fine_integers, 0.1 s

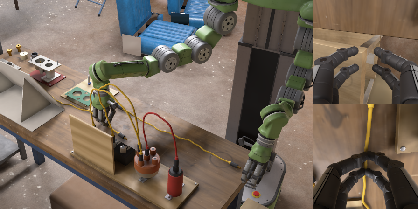R 586 -505 17, 0 1 -100, 96 -27 0, 0, tips 18 -1 145, 18 7 148, -18 4 148, -18 -7 148. L 671 164 57, 33 -8 -94, -93 13 -34, 26, tips 18 21 147, 18 -21 147, -18 -21 146, -18 21 146. Base. Camera 1788 330 1192, -72 -35 -60, -45 89 1
58634,-50548,1681,-24930,-18947,-116,0,1832,-133,14511,1842,673,14849,-1842,427,14776,-1842,-672,14843,67085,16442,5659,-19055,22002,-4134,2644,1837,2134,14660,1842,-2110,14651,-1842,-2077,14632,-1842,2109,14648,0,0,0

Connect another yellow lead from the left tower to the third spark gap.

58657,-50460,1559,-24893,-18943,-158,0,1842,3460,11519,1842,-4778,9458,-1842,-4708,9525,-1842,4716,9458,67107,16431,5643,-19056,22005,-4122,2668,1837,2129,14695,1842,-2177,14669,-1842,-2143,14661,-1842,2135,14678,17,1,-2
